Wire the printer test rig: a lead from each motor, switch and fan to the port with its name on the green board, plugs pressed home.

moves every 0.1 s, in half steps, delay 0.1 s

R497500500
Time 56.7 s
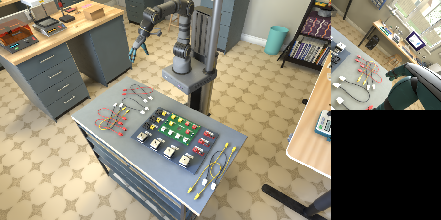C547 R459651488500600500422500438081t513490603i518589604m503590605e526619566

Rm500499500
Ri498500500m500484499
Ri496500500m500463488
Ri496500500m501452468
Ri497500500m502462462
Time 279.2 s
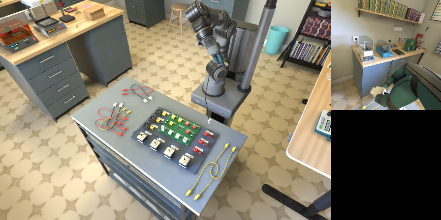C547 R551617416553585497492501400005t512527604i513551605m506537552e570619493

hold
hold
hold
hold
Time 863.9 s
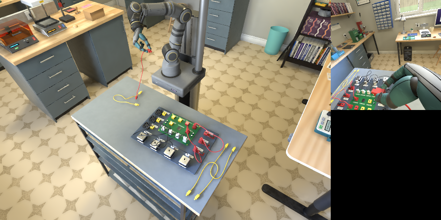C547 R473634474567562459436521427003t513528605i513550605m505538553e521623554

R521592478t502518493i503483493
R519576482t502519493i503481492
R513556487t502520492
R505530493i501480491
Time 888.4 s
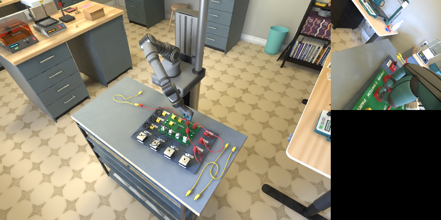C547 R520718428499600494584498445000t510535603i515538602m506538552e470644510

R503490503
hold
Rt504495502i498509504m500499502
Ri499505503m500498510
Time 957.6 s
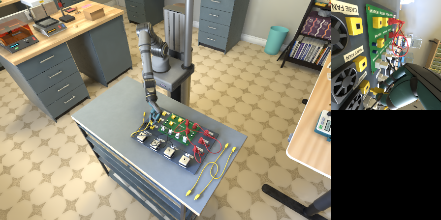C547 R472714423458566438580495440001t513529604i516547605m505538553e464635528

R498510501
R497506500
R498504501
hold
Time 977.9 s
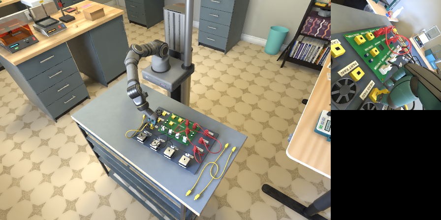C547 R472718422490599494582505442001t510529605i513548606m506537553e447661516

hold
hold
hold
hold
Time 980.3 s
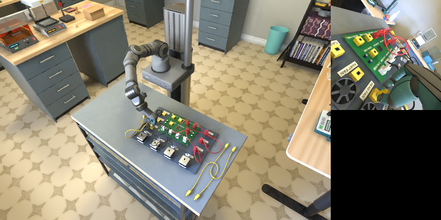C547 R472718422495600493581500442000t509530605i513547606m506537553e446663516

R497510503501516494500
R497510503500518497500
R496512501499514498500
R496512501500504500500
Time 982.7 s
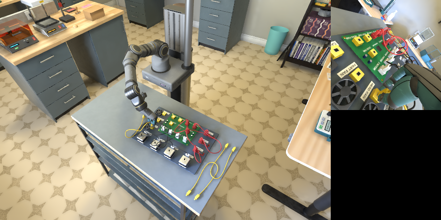C547 R472718423497600493580498441000t508531604i513548606m506537553e445663517

R497508500
R496506501
hold
hold
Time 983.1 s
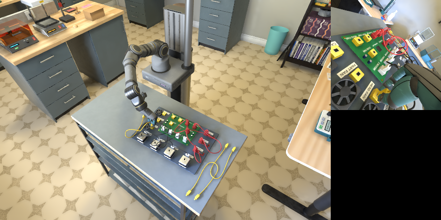C547 R472718423497600493580498441000t509531604i513548606m506537553e445663517

R497506500502508499500t506523491i505475488
R497506500502516499500t506519493i504478491
R497506500500522500500t505517494i503481492
R497506500500526500500t505515495i503483493
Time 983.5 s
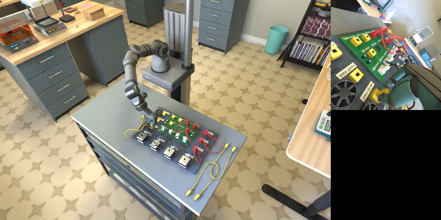C547 R472718423497600493578498438000t509530604i513548606m506537553e445662517

R497506500501528502500t505514496i502484494
R497508500500528500500t505513496i500485494
R498508501500520500500t505512497i501486495
Ri502487495
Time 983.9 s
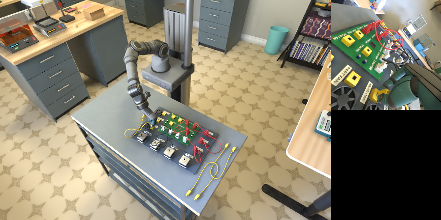C547 R472718422496600494567498426000t509529605i513547606m506537553e446657519

hold
Rt505512497i502487496
Ri502488496
hold
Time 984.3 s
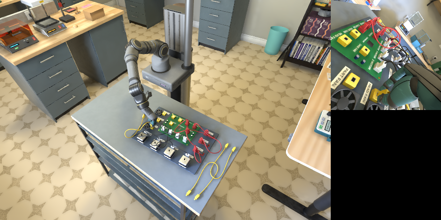C547 R472718422496600494564498423001t508529605i513547606m506537553e446656520

hold
R496508501503498500500t505514496i502486495
R496508501503496500500t505515496
R497506500501492502500
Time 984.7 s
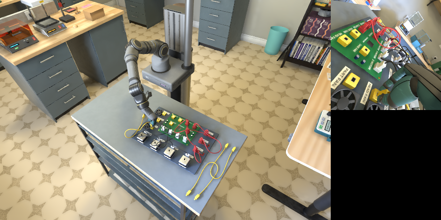C547 R472718422496600494564498423001t508529605i513547606m506537553e446656520

R498506501501492502500
R498508501501492502500i503485494
R498508501503492503500
R498508501503492503500
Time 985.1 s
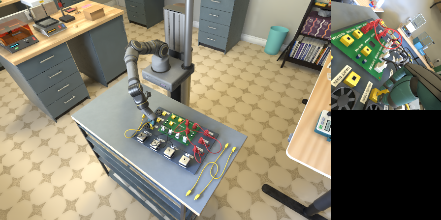C547 R472718422495600494567499426000t508529605i513547606m506537553e446657519

R497506500503492503500
R497506500503492500500
R498506501503492500500
R498508501503490500500
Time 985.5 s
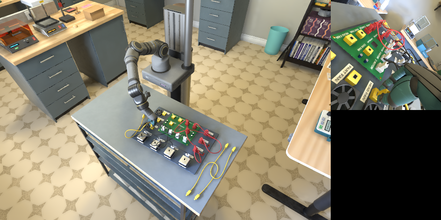C547 R472718422494600495571501430000t509529605i515547606m506537553e446658518

R498508501501490502500
R498506501501492502500
hold
hold
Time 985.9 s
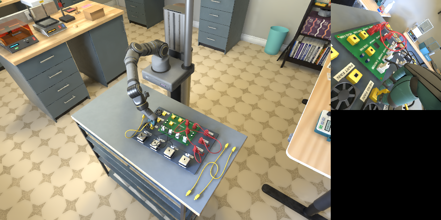C547 R472718422493600495575502434000t509529605i515547606m506537553e447660517

hold
hold
hold
hold
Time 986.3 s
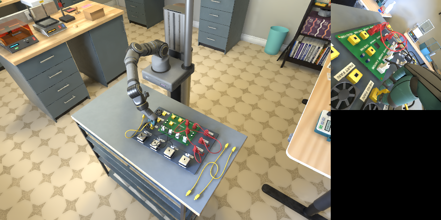C547 R472718422493600495575502434000t509529605i515547606m506537553e447660517

hold
hold
hold
hold
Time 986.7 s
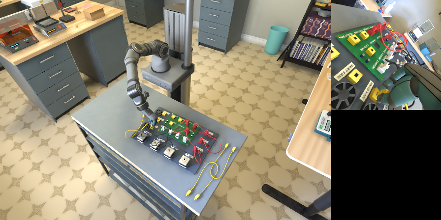C547 R472718422493600495575502434000t509529605i515547606m506537553e447660517

hold
R498508501503494500500t505516495i501483494
R498508501503488503500t505518494i502482493
R498508501504484505500
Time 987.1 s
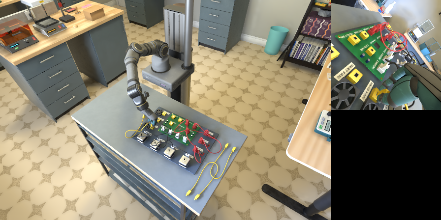C547 R472718422493600495576502435000t509529605i515547606m506537553e447660517

R498510501504484505500i504481493
hold
R497510500
R497512500503504500500
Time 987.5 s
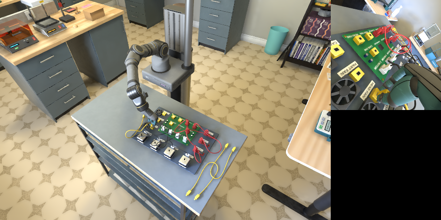C547 R472718422491600496581505442000t509529605i513547607m506537553e449662515

R497512500503508500500
R497514500500504500500
R497514503500496500500
R497514503500492500500
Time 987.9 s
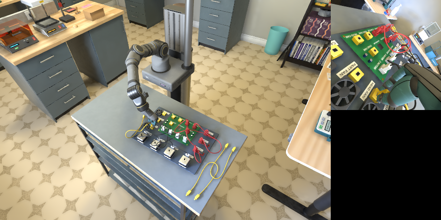C547 R472718422491600497579506440000t509529605i513547606m506537553e449662515

hold
hold
hold
hold
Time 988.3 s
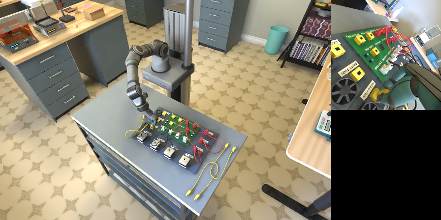C547 R472718422491599496581505442000t510529605i513547606m506537553e449662514

hold
hold
hold
hold
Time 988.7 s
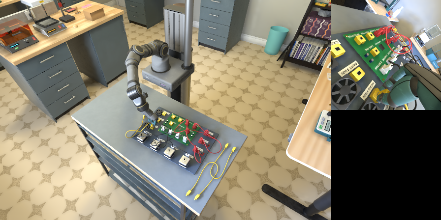C547 R472718422491599496581505442000t510529605i513547606m506537553e449662514

hold
hold
hold
hold
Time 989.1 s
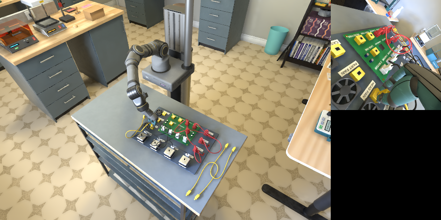C547 R472718422491599496581505442000t510529605i513547606m506537553e449662514

hold
R496512501500496497500t505521492i504478491
R496512501498492494500t505523491i504477490
R494512502495490491500i504476489
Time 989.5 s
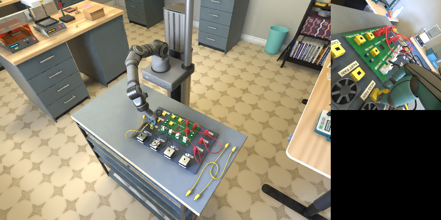C547 R472718422491600496582505443000t510529605i513547607m506537553e448663514

R494512502495490491500t505523491i504476489
R496514501497498493500
R497514500499506496500
R497516500502504499500
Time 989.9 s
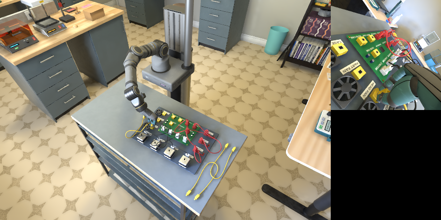C547 R472718423496600492585499447000t510530605i514547607m506537553e446664515

R498516501500498500500
hold
hold
R497514500503498500500
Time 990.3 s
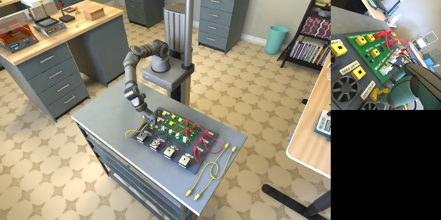C547 R472719423496600492584498446000t510530605i514547607m506537553e446664516

hold
hold
hold
hold
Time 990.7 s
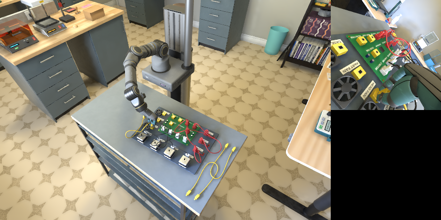C547 R472719423496600492585499447000t510530605i514547607m506537553e446664515

R497514500502506496500t505524491
R496514501501512492500t505524490i504475488
R496516501502514490500t505525490
R496516501501512492500
R497516500502502496500
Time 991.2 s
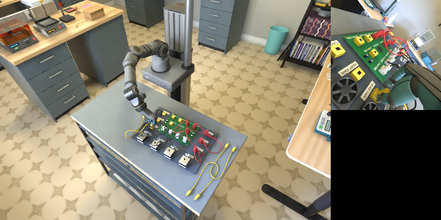C547 R472719423500600492581496441000t509530605i514547606m506537553e445664517

R497516500500494497500
R497516500502490499500
hold
R497516500
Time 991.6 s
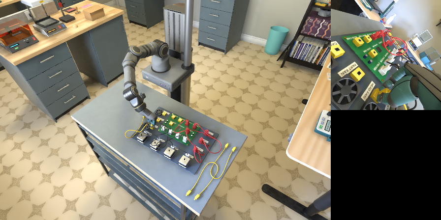C547 R472719423502600492582494443000t510530605i514547606m506537553e444665516

hold
hold
hold
hold
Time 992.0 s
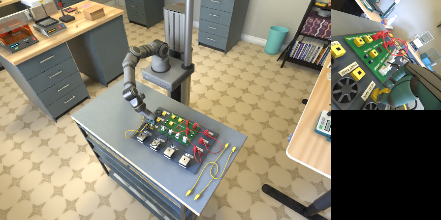C547 R472719423502600492582494444000t510530605i514547606m506537553e445665516

hold
hold
hold
hold
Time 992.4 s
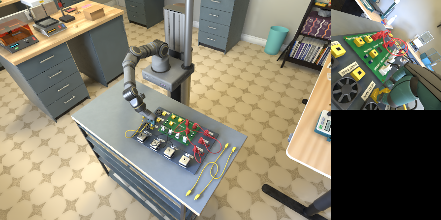C547 R472719423502600492582494444000t510530605i514547606m506537553e445665516

hold
hold
hold
hold
